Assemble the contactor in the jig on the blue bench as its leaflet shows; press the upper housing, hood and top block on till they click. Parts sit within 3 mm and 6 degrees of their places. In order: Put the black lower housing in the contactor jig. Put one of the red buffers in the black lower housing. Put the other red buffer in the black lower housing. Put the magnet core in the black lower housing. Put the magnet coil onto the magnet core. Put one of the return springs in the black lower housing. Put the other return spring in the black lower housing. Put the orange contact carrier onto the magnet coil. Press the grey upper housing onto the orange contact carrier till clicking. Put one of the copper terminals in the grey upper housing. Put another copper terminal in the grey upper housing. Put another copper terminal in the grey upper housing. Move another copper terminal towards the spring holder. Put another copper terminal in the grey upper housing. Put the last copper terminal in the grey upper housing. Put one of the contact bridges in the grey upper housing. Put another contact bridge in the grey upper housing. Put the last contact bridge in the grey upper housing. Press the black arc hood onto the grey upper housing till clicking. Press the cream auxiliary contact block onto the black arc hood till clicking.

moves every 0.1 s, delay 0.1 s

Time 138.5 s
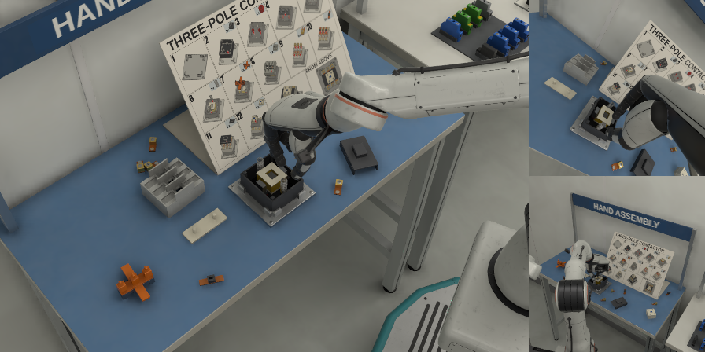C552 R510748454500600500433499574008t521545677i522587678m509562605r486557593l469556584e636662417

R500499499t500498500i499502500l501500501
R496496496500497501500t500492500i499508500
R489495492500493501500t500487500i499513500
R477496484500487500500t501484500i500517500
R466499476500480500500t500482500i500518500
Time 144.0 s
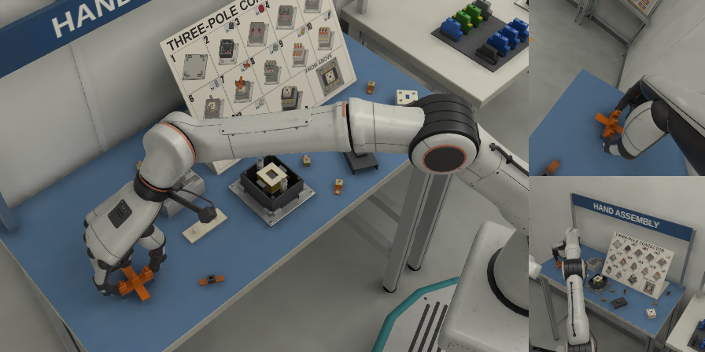C552 R439766403500600500418500443039t521525677i521608678m509561603r486557592l470556583e566690421

R501494500i501489499m500500495r500500496l501501496
R502489500t500511499r499500496
R502485500m500500496r499501496l500501497
R501485500m500500496r500501496l500501497
R501488501
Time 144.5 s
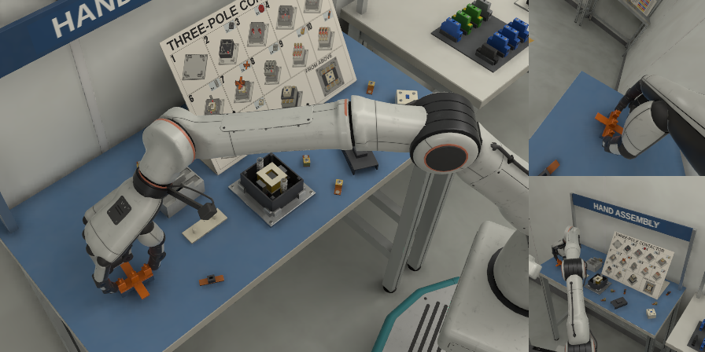C552 R439762403499600500418500443038t522525677i522608678m509561595r486557585l470557577e567689421

Rm500501496r500501496l500501497
hold
R501498500
Rm500502498r499502499l500501499
R504496502
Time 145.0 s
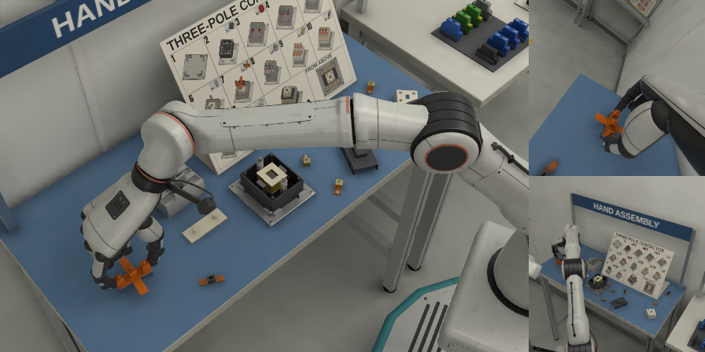C552 R439760403499600500418500443038t521525677i522608678m509562591r486558581l469559573e567689421

R508492506
R517488514500499500500r500502499
R528487524
R537487532500498500500
R542486536
